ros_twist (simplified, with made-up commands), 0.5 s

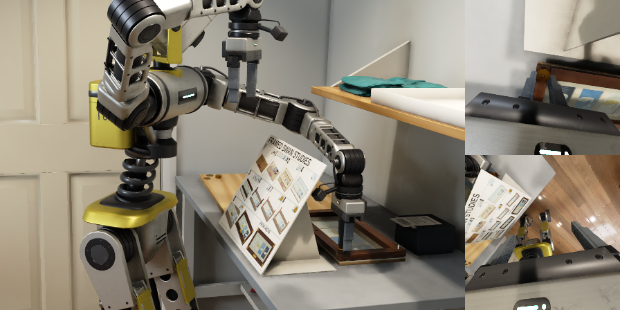R 303 -157 435, 0 0 -100, 0 -100 0, 110. L 508 73 52, 0 0 -100, -49 87 0, 24. Base. Camera 750 -1550 600, -31 93 -20, 95 32 3

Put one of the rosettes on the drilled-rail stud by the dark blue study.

right_twist: {linear: {x: 0.000, y: 0.000, z: 0.000}, angular: {x: 0.00, y: 0.00, z: 0.00}}
right_gripper: {position: 0.110}
left_twist: {linear: {x: -0.001, y: 0.001, z: -0.022}, angular: {x: 0.00, y: 0.00, z: 0.00}}
left_gripper: {position: 0.035}
cmd_vel: {linear: {x: 0.000, y: 0.000}, angular: {z: 0.000}}
